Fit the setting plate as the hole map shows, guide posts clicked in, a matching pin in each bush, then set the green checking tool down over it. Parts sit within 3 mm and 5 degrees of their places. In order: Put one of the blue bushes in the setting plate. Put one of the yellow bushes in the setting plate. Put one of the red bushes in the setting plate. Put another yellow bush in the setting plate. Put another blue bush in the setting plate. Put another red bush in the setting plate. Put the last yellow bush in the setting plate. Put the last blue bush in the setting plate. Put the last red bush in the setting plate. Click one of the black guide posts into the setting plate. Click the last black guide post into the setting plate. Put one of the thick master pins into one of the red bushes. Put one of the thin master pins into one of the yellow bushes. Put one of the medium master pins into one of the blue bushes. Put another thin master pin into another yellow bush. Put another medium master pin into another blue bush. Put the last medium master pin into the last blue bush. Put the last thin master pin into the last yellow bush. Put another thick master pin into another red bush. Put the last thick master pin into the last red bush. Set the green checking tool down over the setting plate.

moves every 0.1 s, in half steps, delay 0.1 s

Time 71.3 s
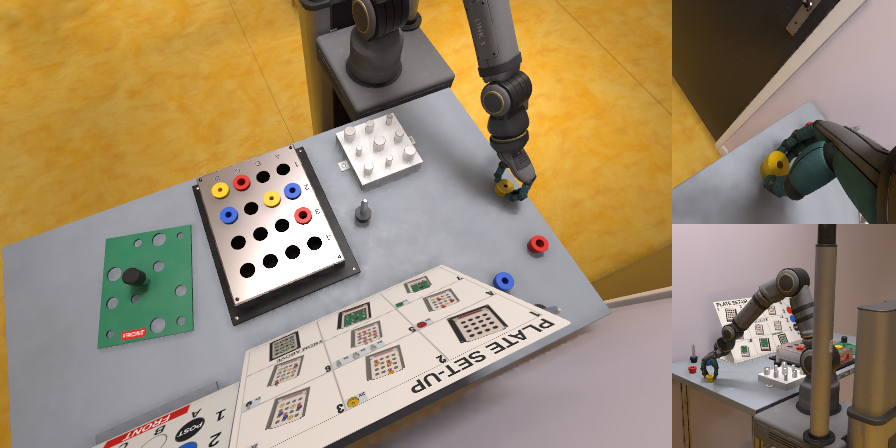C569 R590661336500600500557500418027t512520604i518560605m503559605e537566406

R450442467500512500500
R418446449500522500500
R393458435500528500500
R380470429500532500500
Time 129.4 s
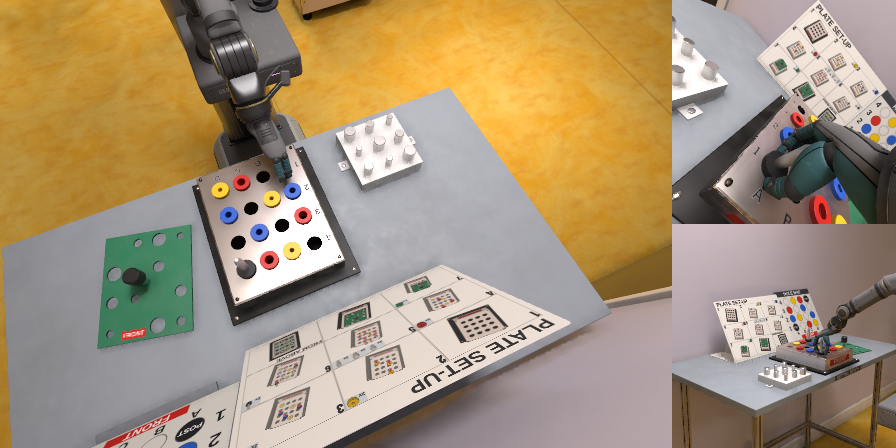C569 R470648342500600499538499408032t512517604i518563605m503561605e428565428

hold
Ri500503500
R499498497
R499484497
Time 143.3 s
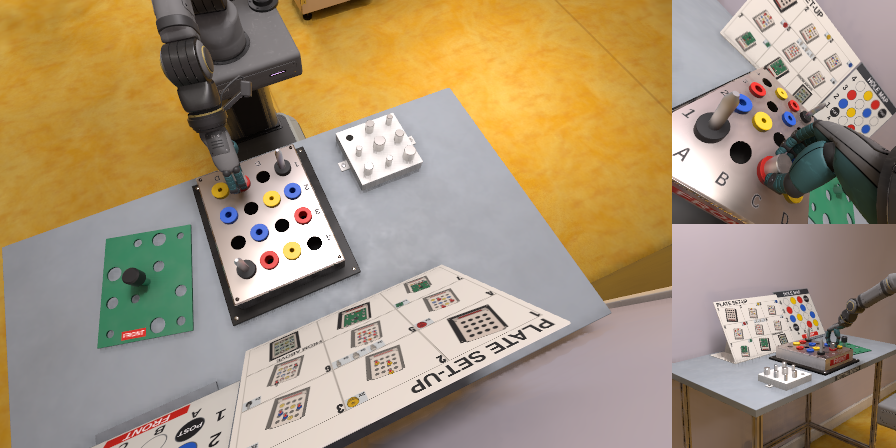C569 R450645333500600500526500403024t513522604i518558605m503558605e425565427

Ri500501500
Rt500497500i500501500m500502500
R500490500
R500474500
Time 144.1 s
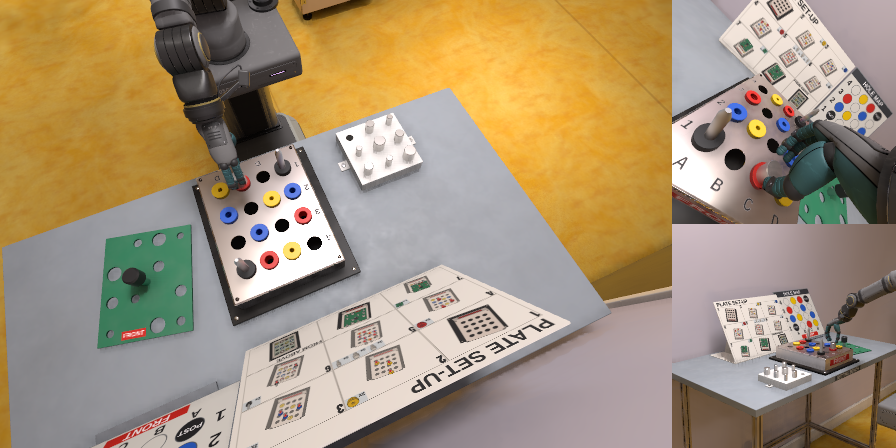C569 R451637333500600500526500403031t513518604i518561605m503562605e424564429

R602436536500476500500t500502500i500499500m500498500
R625460548500470500500t500501500i499500500m500499500
R635482557500468500500t500505499i500497500m500498499
R638498567500466500500t500500499i500501500m500499500
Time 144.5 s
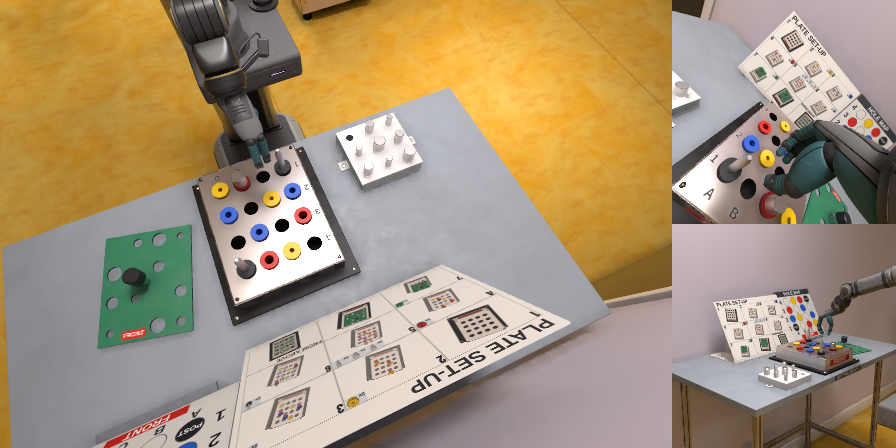C569 R466628338500600500538500407025t513521604i518559605m503559605e425563432

R636508573500466500500t500504500i500498500m500498500
R632520578500466500500t500498500i500499500m500499500
R628528578500466500500t500502500i500498500
R625536581501466498500t500498500
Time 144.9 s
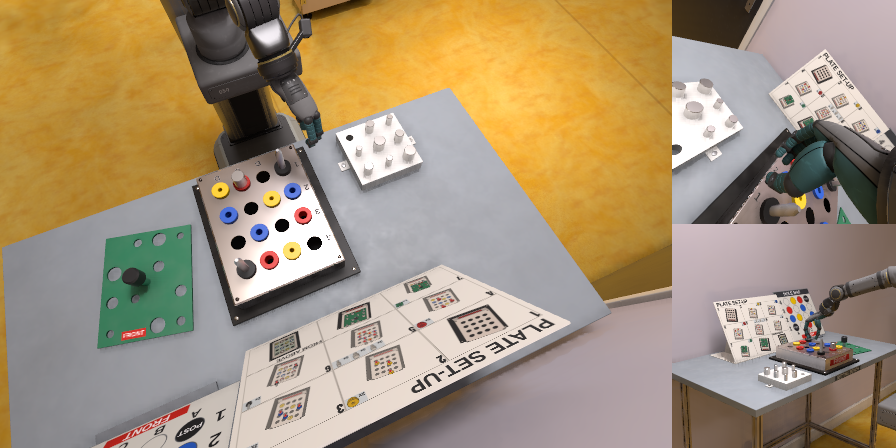C569 R487629350500600500554500416021t513523604i518557605m503557605e428563433

R624540583501466498500
R622540585501468498500
R622540585500468500500
R620540584500468500500
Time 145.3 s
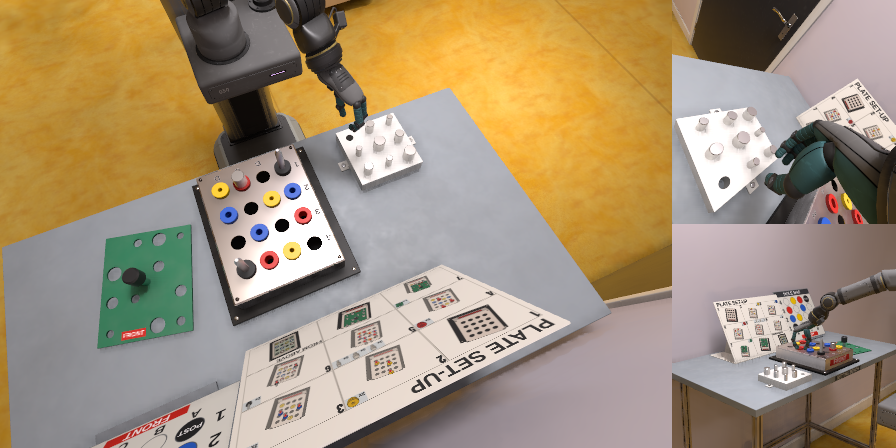C569 R507635362500600500568500427022t513522604i518557605m503557605e433564432

R611540577500470500500
R594540565501474498500
R570538549501480498500
R544536532501486498500
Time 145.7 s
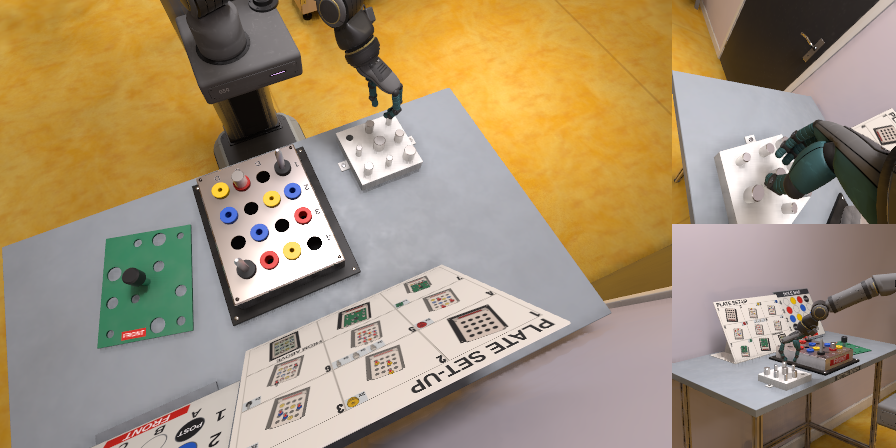C569 R524642374500600500579500439022t513522604i518557605m503557605e440567429

R524528516
hold
R504508501
hold
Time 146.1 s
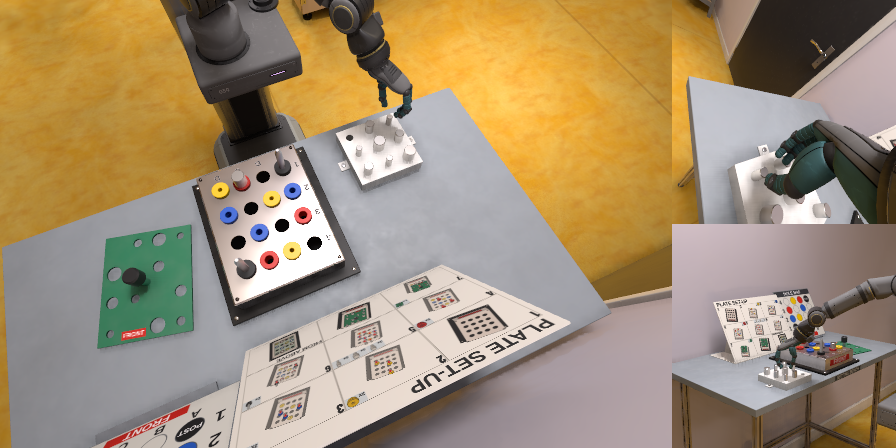C569 R529646377500600500582500442022t513522604i518557605m503557605e444569428

hold
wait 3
R498514499
R496528499
R498542499
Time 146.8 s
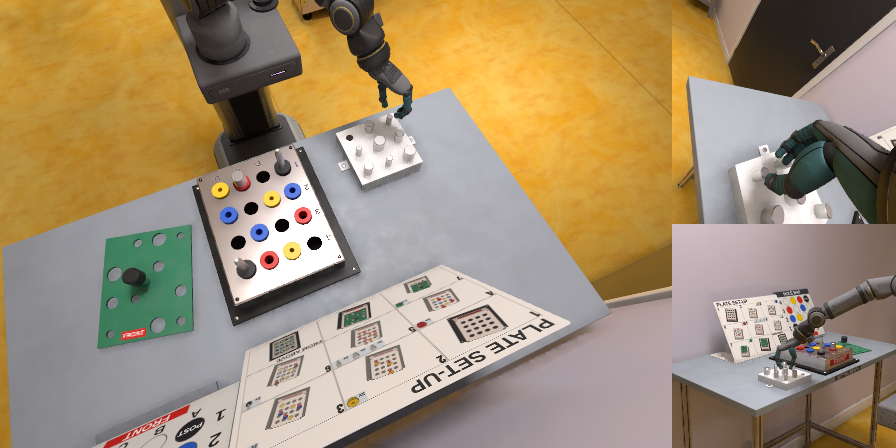C569 R529647377500600500582500442022t513522604i518557605m503557605e444569427

R498548499t500501500i500498500m500498500
R498544499t500504500i500496500m500496500
R498534499m500496500
R498520499i500496500m500496500
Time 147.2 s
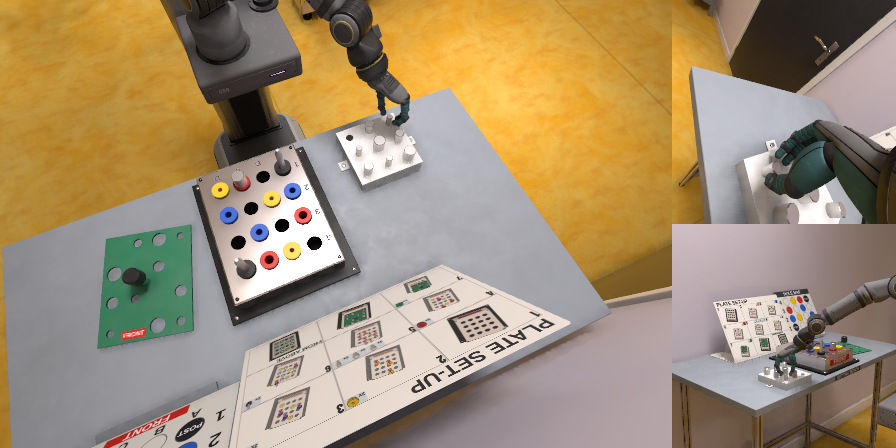C569 R529654377500600500582500442018t513524604i518554605m503554605e446571426

Rt500503500i500496500m500496500
Ri500496500m500496500
Rt500503500i500496500m500496500
Rt500503500i500495500m500495500
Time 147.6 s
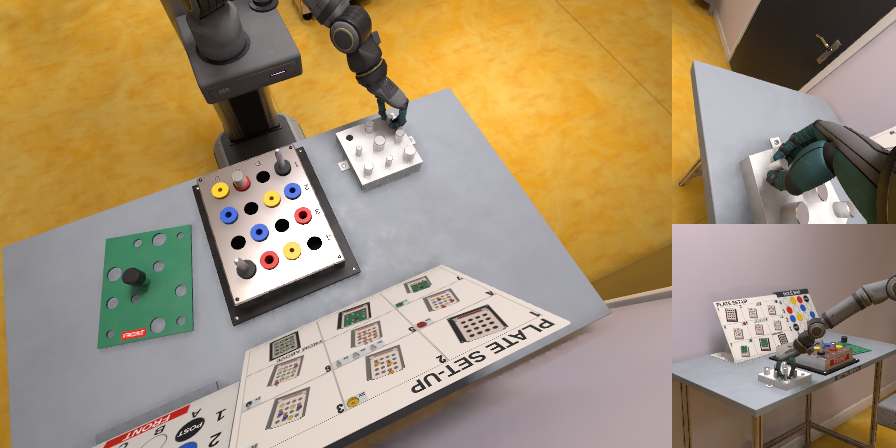C569 R529656377500600500582500442011t513526604i518550605m503550605e447572426

Rt500498500i500501500m500495500
Rm500495500
Rt500503499i500497499m500500499
R498490499t500508499i500494499m500500499
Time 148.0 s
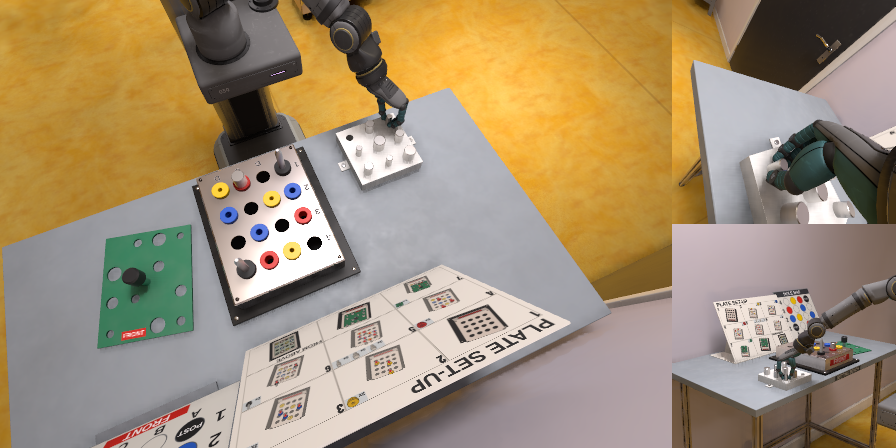C569 R529656377500600500582500442010t513525604i518550605m503546606e447572426

R498474499t500506499i500495499
R498456499
R499444497t501504499m500499499
R487434489500504500500
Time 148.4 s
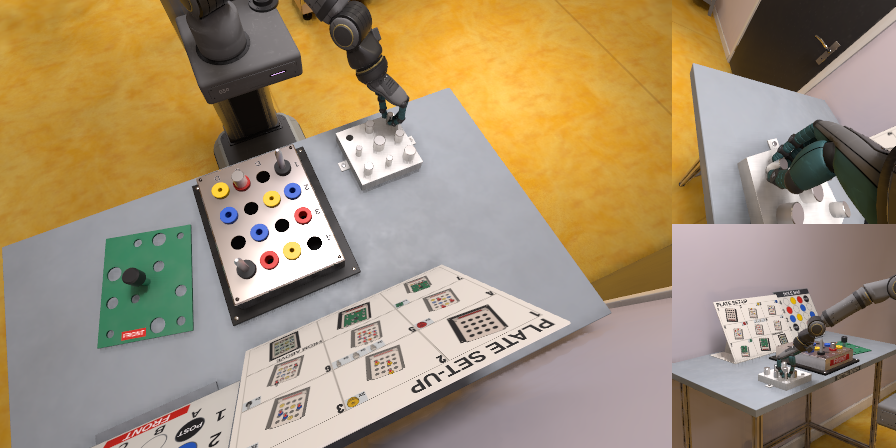C569 R529653377500600500582500442008t512527604i518548606m503546605e445570427

R468422477500510500500
R441420457500516500500i499496499
R414428436502524501500
R396440421502530501500
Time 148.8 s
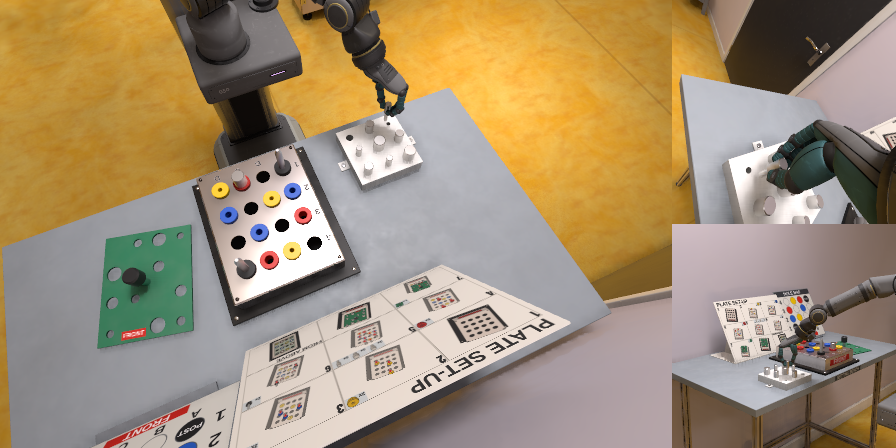C569 R525642375500600500579500439008t513527604i518548606m503546604e441568429

R388448412502532501500
R384452411500534500500
R385452409500534500500
R383452408500534500500
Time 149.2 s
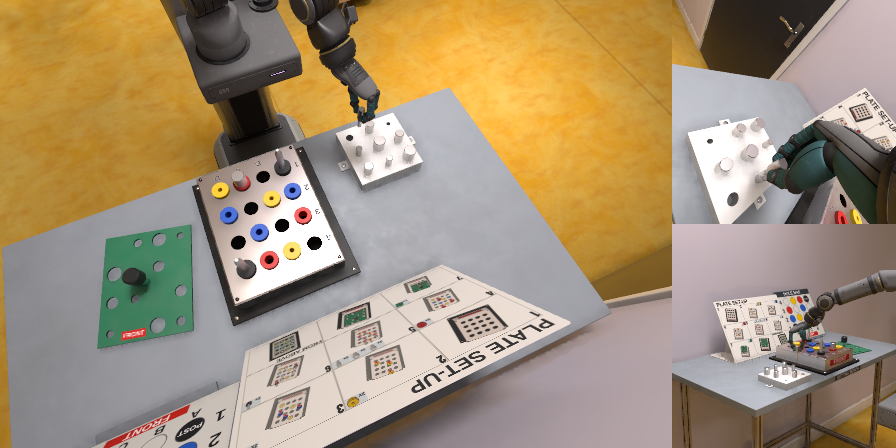C569 R509634362500600500568500427008t513527604i518548606m503546604e434565431

R382452410500534500500
R382452412499534502500i500495498m500500501
R378454417499534502500
R375462420499534502500
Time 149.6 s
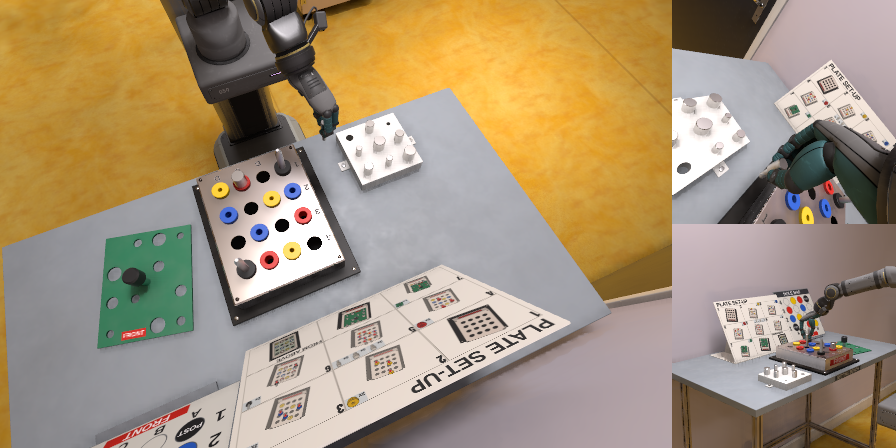C569 R490626348501600500554500416008t513527604i518548606m503546605e430564432

R369474425500536500500
R366494432500536500500
R364514440500534500500
R363530450500534500500
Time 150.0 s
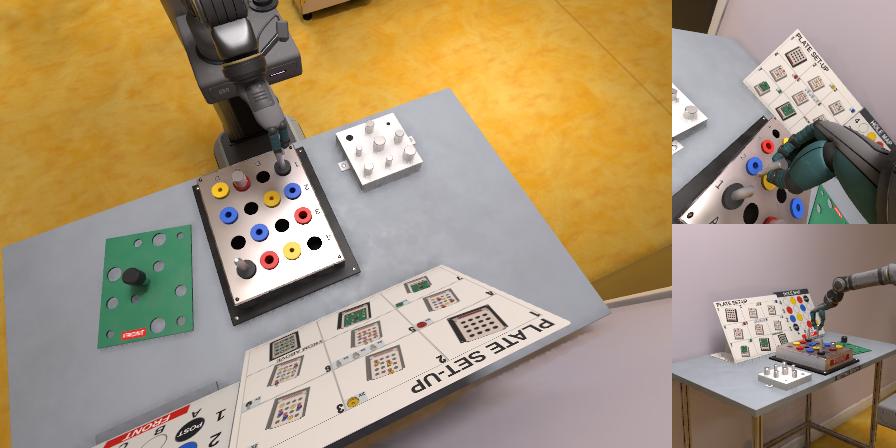C569 R471622337500600500537500407008t513527604i518548605m503546605e427564431

R362540458500532500500
R373544470500530500500
R391544480499524502500
R422542489499518502500
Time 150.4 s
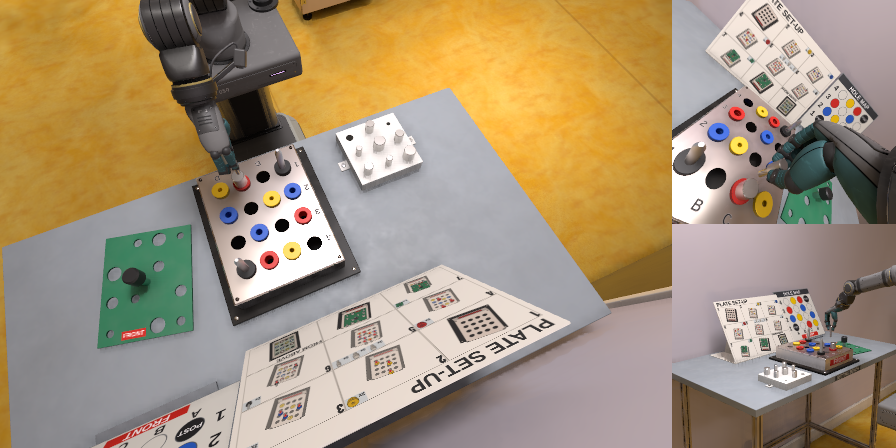C569 R447628329501600500518500402008t513527604i518548605m503546605e424564429

R453540495
R478532497
hold
hold
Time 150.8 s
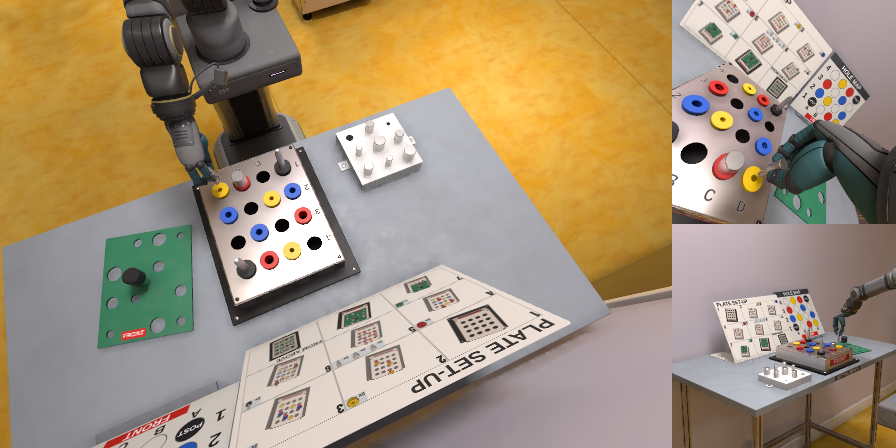C569 R439633328500600500512500401008t513527604i518548605m503546605e423564428

hold
hold
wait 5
R498508499
R499518497
